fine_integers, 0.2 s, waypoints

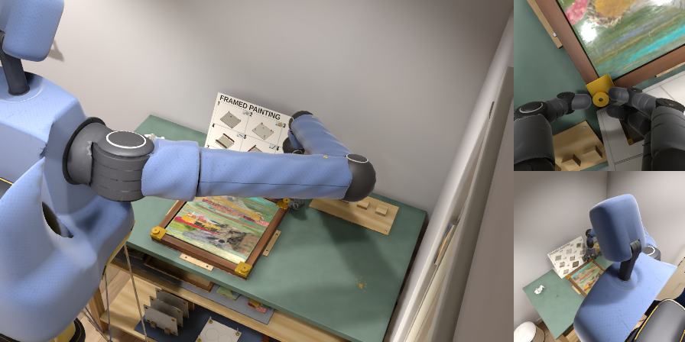R 706 -423 47, 0 0 -100, 54 84 0, 23, tips 0 -24 158, 15 22 160, -15 22 160. Base. Camera -650 -860 1571, 66 27 -70, 43 -90 5
70593,-42312,4722,-8803,-30142,34,2344,0,-2381,15814,1517,2214,15975,-1517,2211,16012,0,0,0

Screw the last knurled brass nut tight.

70698,-42278,4746,-2069,-31328,22,2330,0,-2370,15816,1517,2192,15966,-1517,2224,16003,3,0,4
